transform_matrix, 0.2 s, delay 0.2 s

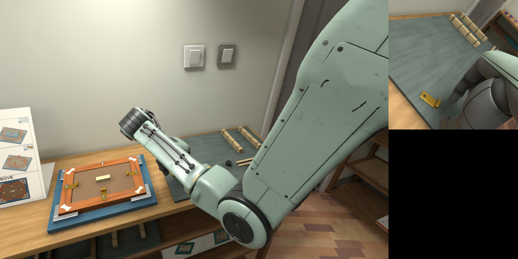R 519 -2 73, 0 0 -100, 13 -99 0, 14, tips 20 33 148, 20 80 150, 8 52 90, -13 48 79. Base. Camera 6 258 588, 71 -48 -52, -53 -85 5
matrix: 0.992 0.127 0.002 0.519 0.127 -0.992 0.001 -0.002 0.002 0.000 -1.000 0.073; gripper: 0.014; thumb: 0.020 0.033 0.148; index: 0.020 0.080 0.150; middle: 0.008 0.052 0.090; ring: -0.013 0.048 0.079
base: 0.000 0.000 0.000

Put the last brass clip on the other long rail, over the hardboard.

matrix: 0.998 0.066 0.002 0.530 0.066 -0.998 0.000 -0.019 0.002 0.000 -1.000 0.054; gripper: 0.013; index: 0.020 0.079 0.150
